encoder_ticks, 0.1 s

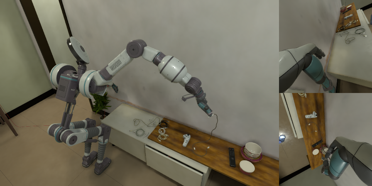R joints 17 138 -78 78 39 27 34, 251 -1092 942, -33 -77 -55, 75 13 -65, 2, tips 24 41 133, 27 71 135, 9 55 79. L joints 54 36 -32 138 47 -86 1, 509 48 670, 0 0 -100, -53 85 0, 119, tips 21 14 152, 30 -130 154, 6 -130 154. Torso joints 243. Camera -727 -1204 1769, 68 47 -56, 52 -85 -9
2237,3616,1161,2938,2495,2353,2431,2,24,41,133,27,71,135,9,55,79,2662,2454,1682,3623,2584,1074,2059,119,21,14,152,30,-130,154,6,-130,154,243

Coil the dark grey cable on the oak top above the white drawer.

2251,3632,1165,3002,2551,2265,2480,0,25,47,131,28,64,131,9,55,79,2662,2454,1683,3623,2584,1075,2059,119,21,13,152,30,-130,154,6,-130,154,243
